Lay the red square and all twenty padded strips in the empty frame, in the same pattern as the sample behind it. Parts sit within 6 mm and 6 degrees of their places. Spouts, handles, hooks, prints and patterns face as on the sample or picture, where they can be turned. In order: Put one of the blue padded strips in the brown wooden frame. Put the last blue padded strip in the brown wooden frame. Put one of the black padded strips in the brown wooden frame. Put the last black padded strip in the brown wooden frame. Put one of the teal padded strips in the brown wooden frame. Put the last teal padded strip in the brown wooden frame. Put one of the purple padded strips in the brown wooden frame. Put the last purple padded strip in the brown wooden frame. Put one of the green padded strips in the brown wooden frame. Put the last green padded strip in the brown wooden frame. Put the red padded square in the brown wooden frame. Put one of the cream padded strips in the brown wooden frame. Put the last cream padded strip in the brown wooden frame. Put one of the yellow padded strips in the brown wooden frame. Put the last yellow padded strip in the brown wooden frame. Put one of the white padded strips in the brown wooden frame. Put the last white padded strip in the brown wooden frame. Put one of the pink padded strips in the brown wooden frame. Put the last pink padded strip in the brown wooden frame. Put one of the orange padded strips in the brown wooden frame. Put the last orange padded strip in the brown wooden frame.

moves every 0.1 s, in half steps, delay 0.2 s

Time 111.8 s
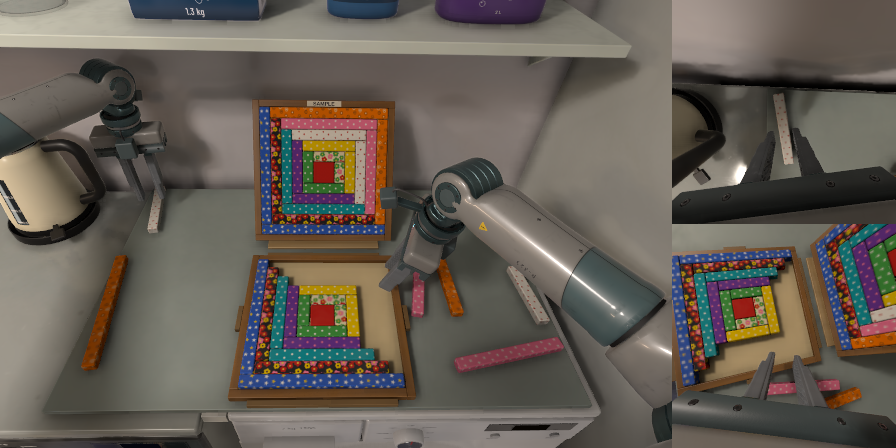C545 R530644360475595520537490592034e587585271 L398647417500600500598500521032e357580341

R688504496473588492500
R688508496471586488500
R684514494472584486500
R666514493474576486500
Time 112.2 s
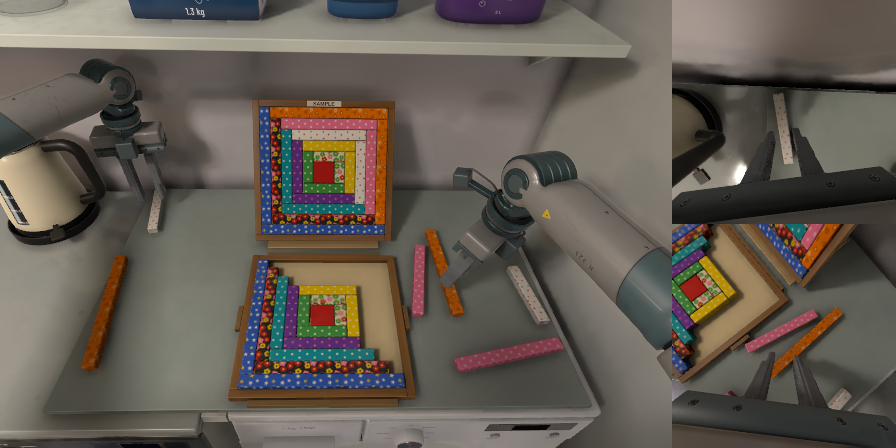C545 R560644360485598516576501565034e590582266 L398647417500600500598500521032e357580341

R644514492477564487500
R601510495483546490500
R563506496489530491500
R529502498
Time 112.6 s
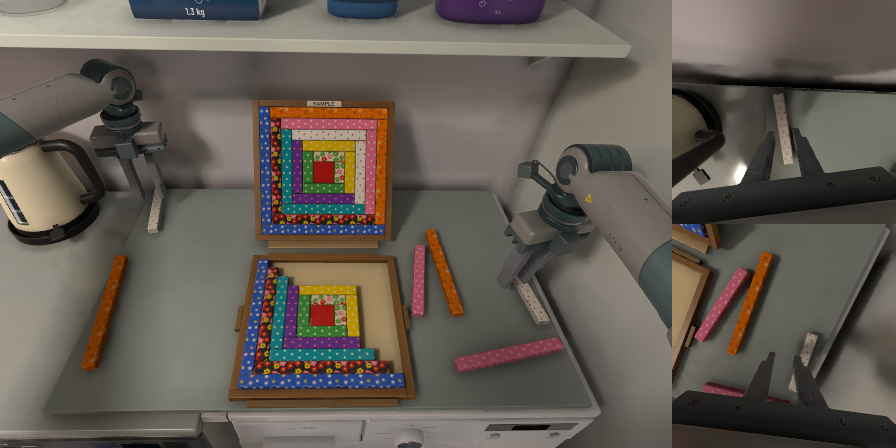C545 R591647360496600504597503523034e587580272 L398647417500600500598500521032e357580341

hold
hold
hold
hold
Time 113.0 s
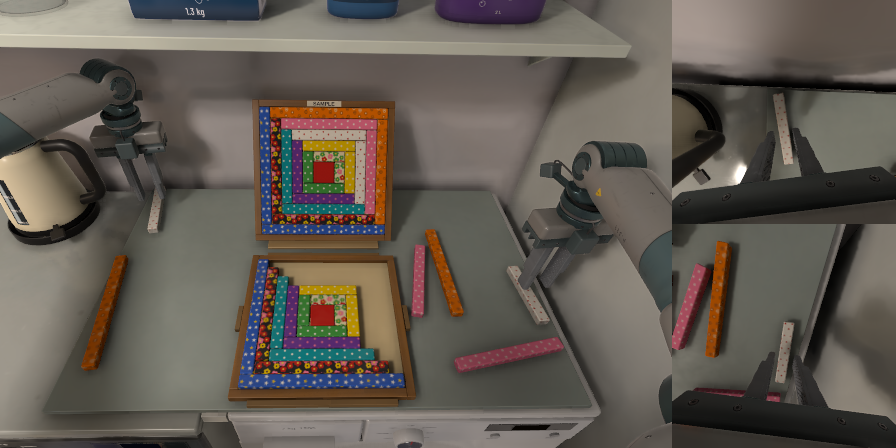C545 R597648360499600500599501513034e586580274 L398647417500600500598500521032e357580341

hold
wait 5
R496510499
R496522501
R496532501
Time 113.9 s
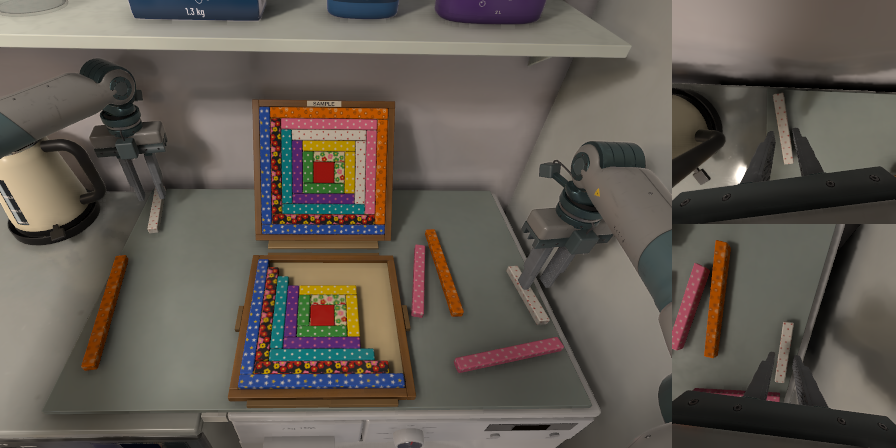C545 R597648360500600500599500514034e586580274 L398647417500600500598500521032e357580341

R496532501
R498526500
R498518500
R498510498
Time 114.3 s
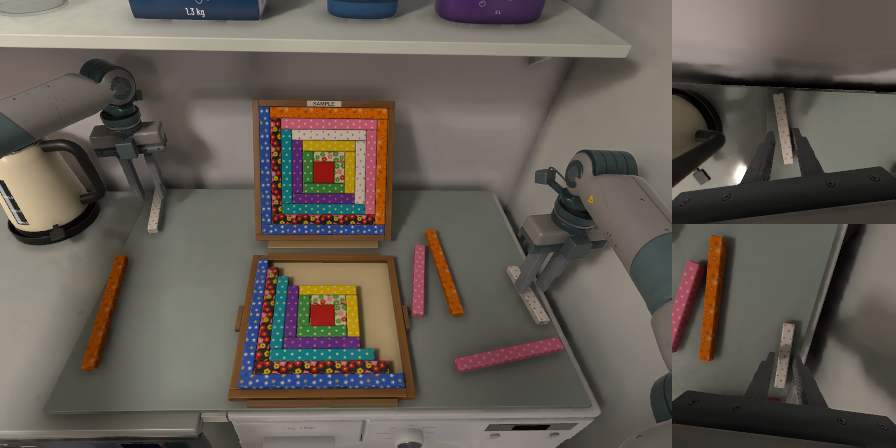C545 R596653360500600500599500514034e585583275 L398647417500600500598500521032e357580341

R496504498500500500477
R496500498
hold
hold
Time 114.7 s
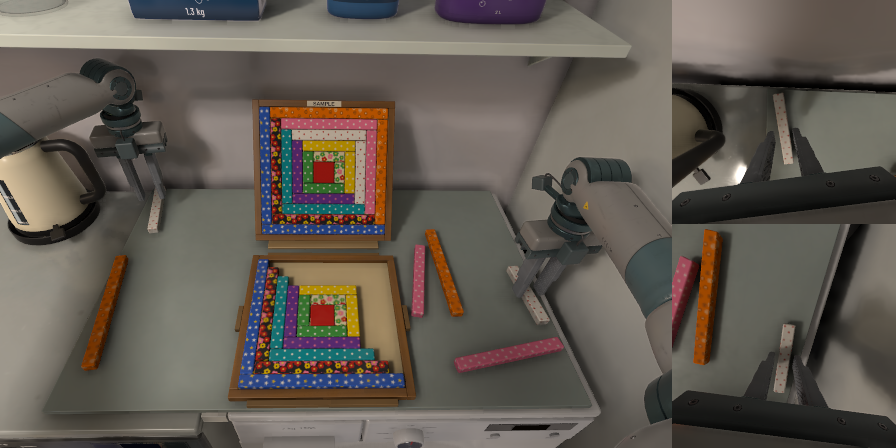C545 R596655360500600500599500514021e585583275 L398647417500600500598500521032e357580341

R498496498
R498486498
R496474498
R492462497500494500500
R482456496500484500500
R463456493500460500500
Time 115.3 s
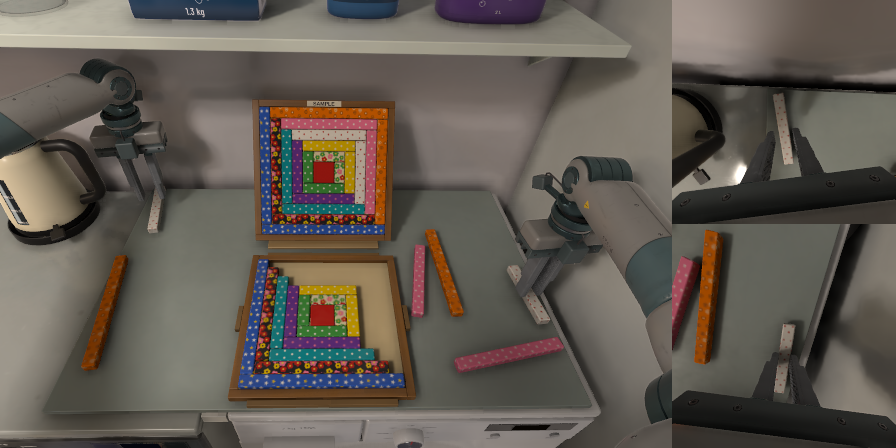C545 R596654360500600500599500514021e585583275 L398647417500600500598500521032e357580341

R439460490500436500500
R419470486500414500500e505488495
R406478482498400500500e505486493
R400482481498392500500e502492498 Le510494501
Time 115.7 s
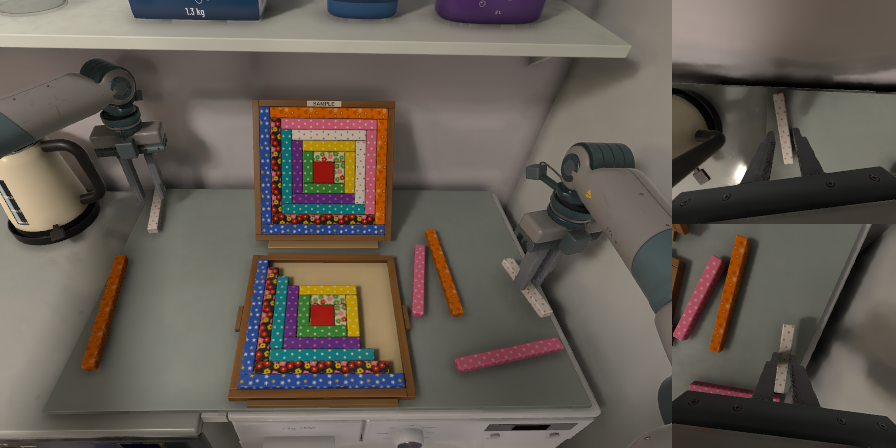C545 R590647360500600500593500536021e586580273 L398647417500600500598500521032e357580341

R395486482500390500500e500496502
R395488482500390502500
R398492481500390502500
R398494481498390502500
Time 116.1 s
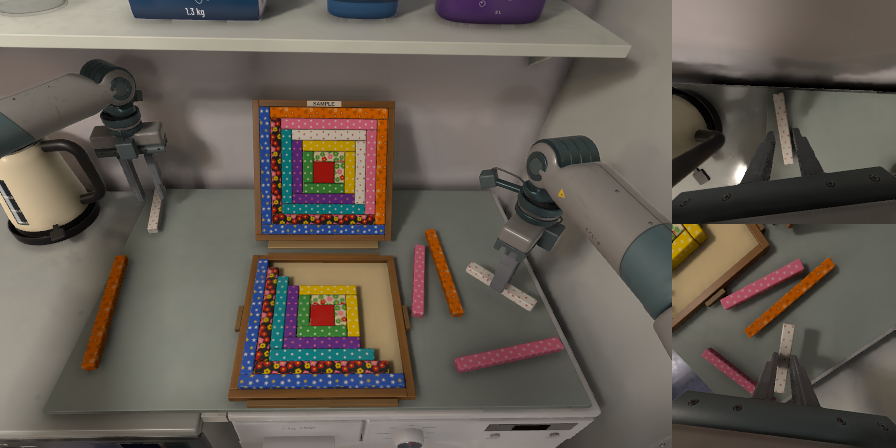C545 R575644357501600500558499582021e587578272 L398647417500600500598500521032e357579341

R397496483498388500500
R395498482498388500500
R395498482500388502500
R396500480500390502500
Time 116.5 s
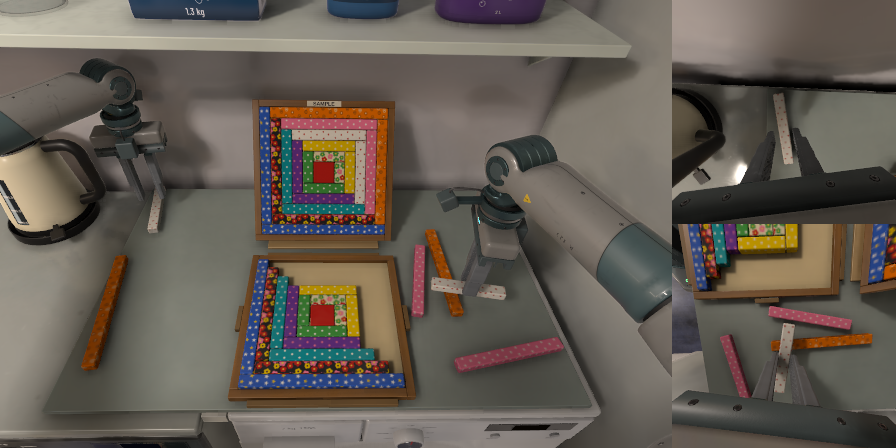C545 R559644354501600500500500600021e586579273 L398647417500600500598500521032e357579342

R398500481500390502500
R397502483500390500500
R397504483500390500500
R397506483500390500500e472502543
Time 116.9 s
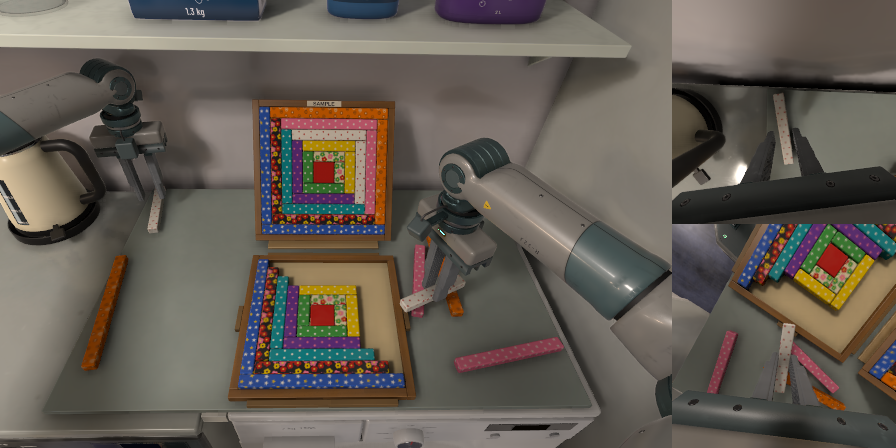C545 R542644351500600500442500581021e584580277 L398647417500600500598500521032e357579341

R397508483498390500500
R407508484498400500500
R419508486500414502500
R443504489500438502500
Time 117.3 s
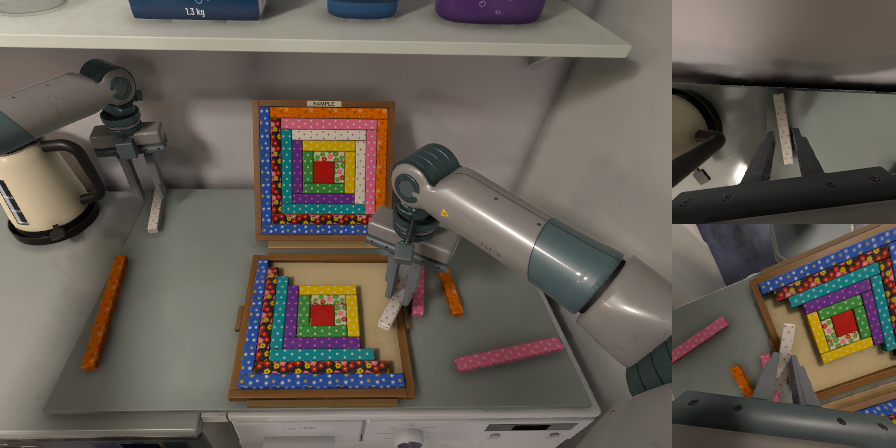C545 R526645348500600500406500533021e580580283 L398647417500600500598500521032e357579341

R465502491500462502500
R483500494500480500500
R492500497500492500500
hold
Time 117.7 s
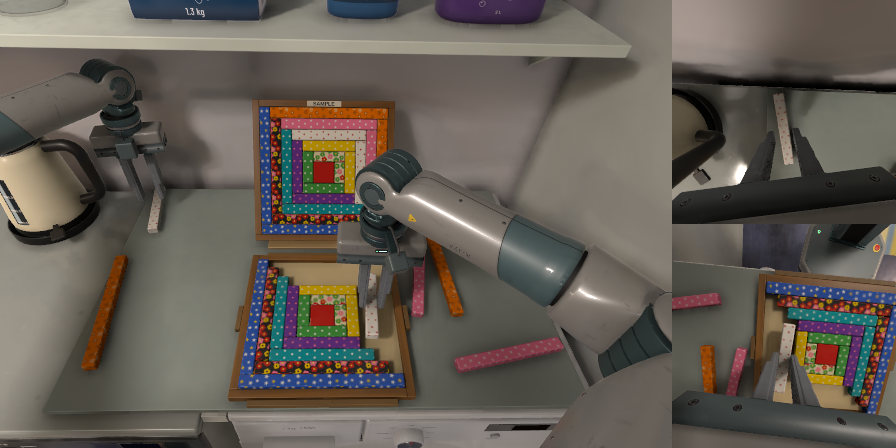C545 R518647347500600500400500500021e578581286 L398647417500600500598500521032e357579341

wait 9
R501498496
hold
hold
R498498498
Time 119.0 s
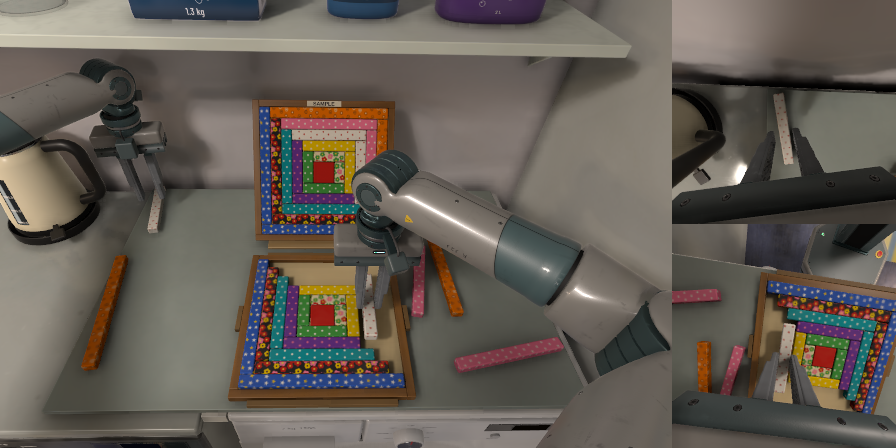C545 R517647347500600500400500498021e578581286 L398647417500600500598500521032e357579341

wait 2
R498512498 L498512498
R497524496 L498526498
R495532493 L498536498
R493528493 L498534498
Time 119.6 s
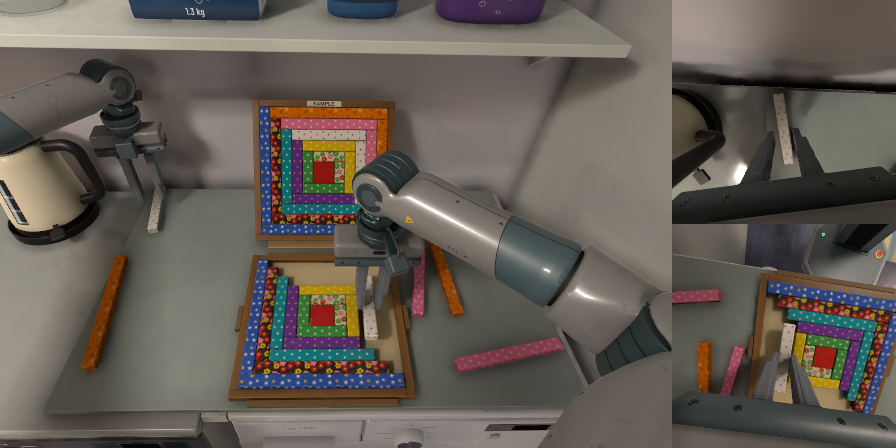C545 R517647346500600500400500498021e578581286 L398648417500600500598500521032e357580341

R491518491 L498528498500500498500
R489510489 L499520496
R491504489 L499512496
R493500491500500500510 L499504496500500500477
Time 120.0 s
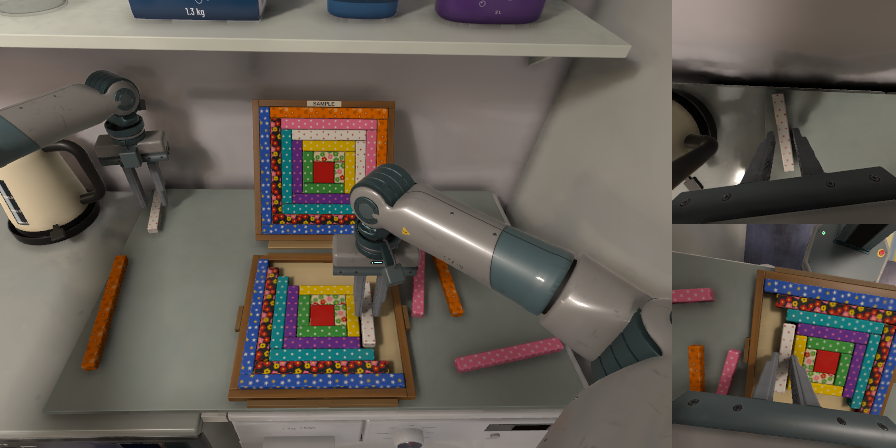C545 R516652346500600500400500498021e577584286 L398654417500600500598500521032e357583341

R497498496500500500508 L498500498
hold
hold
hold
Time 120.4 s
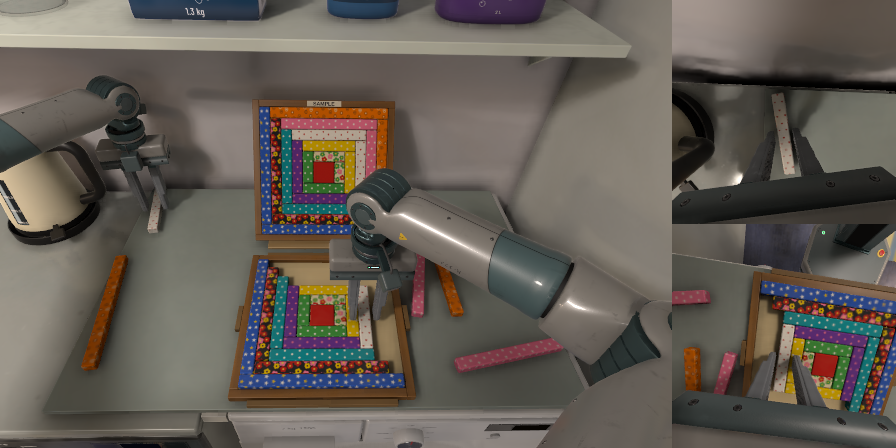C545 R516653344500600500400500498029e577584286 L398655417500600500598500521032e358584341

hold
hold
R500488498 L499486496
R500478500 L499474494
R507468505500502500500 L500462486500504500500
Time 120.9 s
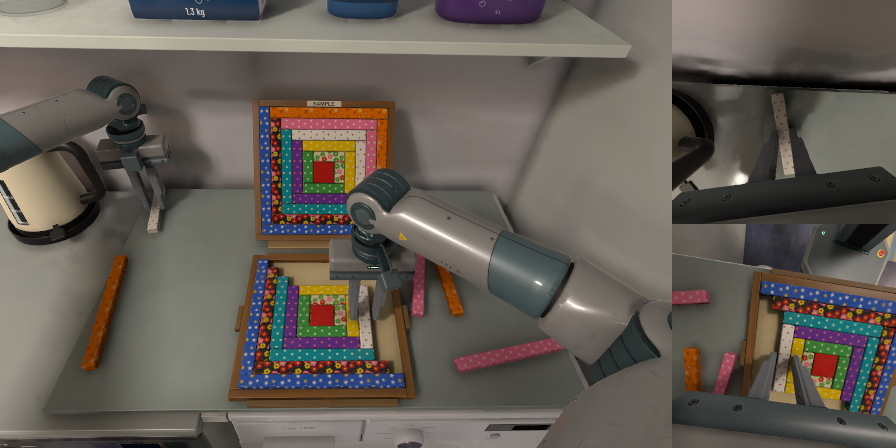C545 R515653345500600500400500498029e577584286 L398655417500600500598500521020e358584341

R517466512500504500504 L500456472500510500500
R542468532500508500500 L508460439500524500500
R568472553500514500500 L514464405500538500500
R593482575500518500500 L533472371498552500500e420500480
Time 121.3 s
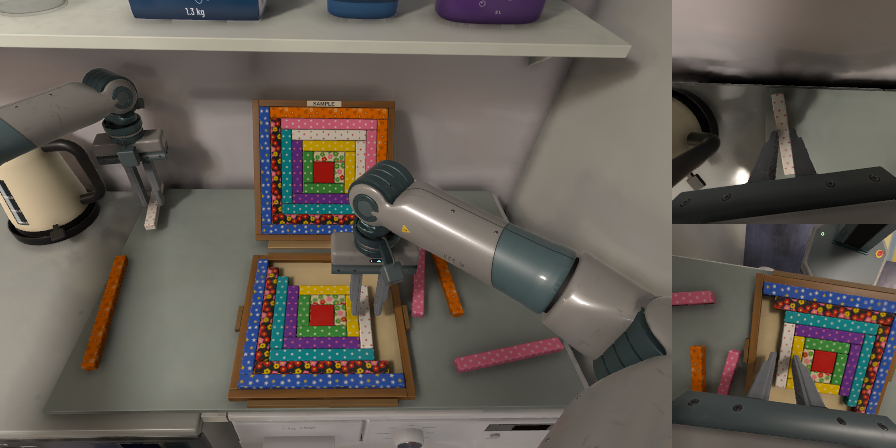C545 R517648346500600500400500499033e578582286 L398650415500600500598500518020e353581341

R612490587502522498500 L555476352498562500500
R613500589502522498500 L584484348496568499500
R604506582502520498500 L609488357496572499500
R579508563502514498500 L631492374496572499500
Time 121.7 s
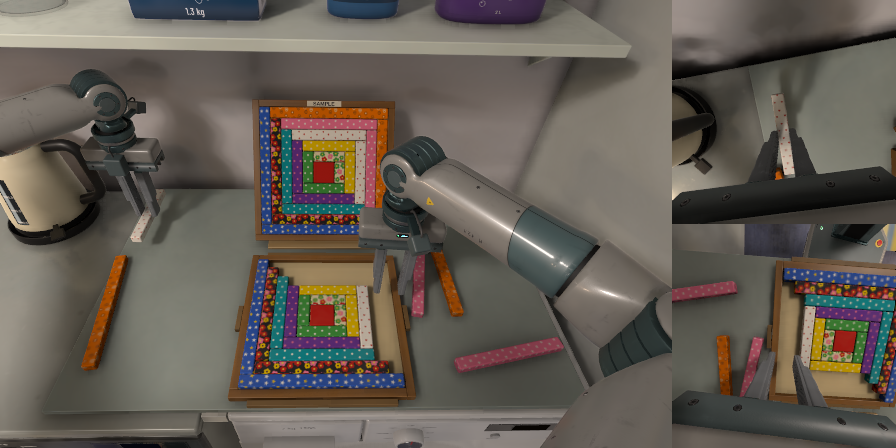C545 R531646358500600499400500509033e578580286 L404645396500600501599500490020e341581337

R551508541502510498500 L647494392496572499500e584502521
R528504520 L659496410498572500500
L667496425498572500500
L673498440500572498500
